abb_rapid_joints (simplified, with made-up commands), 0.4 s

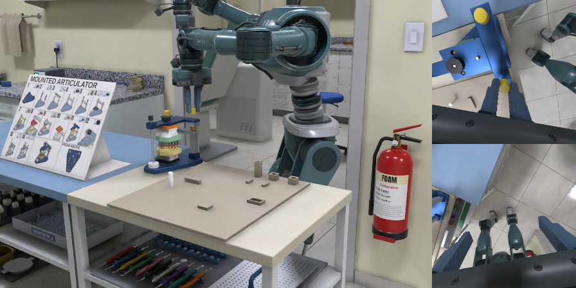R joints 117 37 -91 106 -65 98 -109, 398 -124 1191, 0 0 -100, 0 -100 0, 110. L joints 93 58 -91 122 92 -90 -5, 378 218 1038, 0 0 -100, -94 -35 0, 17. Torso joints 458. Base. Camera 416 1707 1332, -7 -96 -26, -100 8 -2
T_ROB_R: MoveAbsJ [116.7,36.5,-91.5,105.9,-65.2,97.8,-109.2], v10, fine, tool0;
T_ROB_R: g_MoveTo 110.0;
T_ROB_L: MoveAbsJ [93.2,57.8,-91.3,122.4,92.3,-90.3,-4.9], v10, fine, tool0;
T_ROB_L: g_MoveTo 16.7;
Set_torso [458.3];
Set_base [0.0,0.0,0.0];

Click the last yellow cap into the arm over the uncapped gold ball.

T_ROB_L: MoveAbsJ [91.6,57.9,-92.1,122.3,90.4,-88.9,-5.2], v40, fine, tool0;
T_ROB_L: g_MoveTo 0.0;
